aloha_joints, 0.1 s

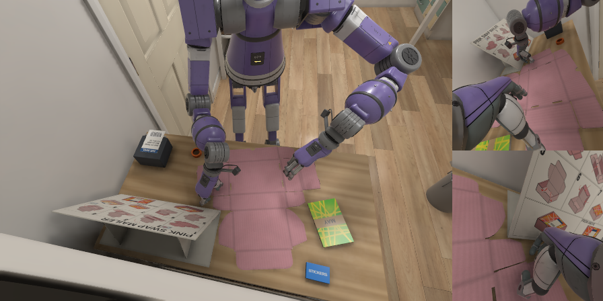R joints 38 13 -19 93 -7 -92 60, 501 -198 5, -11 11 -99, 72 -68 -16, 22, tips 16 21 106, 17 73 108, 6 44 74, -10 40 66. L joints 65 55 -63 109 76 -52 -22, 435 129 93, 0 0 -100, -40 92 0, 96, tips 15 12 123, 21 -106 124, 4 -106 125, -13 -107 122. Torso joints 477. Base. Camera 816 -67 828, -53 -8 -84, 0 100 -10
[1.141, 0.955, -1.105, 1.910, 1.334, -0.912, -0.378, 1.00, 0.015, 0.012, 0.123, 0.021, -0.106, 0.124, 0.004, -0.106, 0.125, -0.013, -0.107, 0.122, 0.659, 0.218, -0.339, 1.629, -0.123, -1.610, 1.048, 0.23, 0.016, 0.021, 0.106, 0.017, 0.073, 0.108, 0.006, 0.044, 0.074, -0.010, 0.040, 0.066, 0.477, 0.000, 0.000, 0.000]

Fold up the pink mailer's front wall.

[1.142, 0.954, -1.105, 1.908, 1.335, -0.913, -0.379, 1.00, 0.015, 0.012, 0.123, 0.021, -0.106, 0.124, 0.004, -0.106, 0.125, -0.013, -0.107, 0.122, 0.652, 0.214, -0.341, 1.595, -0.130, -1.571, 1.057, 0.23, 0.016, 0.021, 0.107, 0.017, 0.073, 0.108, 0.006, 0.044, 0.074, -0.010, 0.041, 0.066, 0.477, 0.000, 0.000, 0.000]
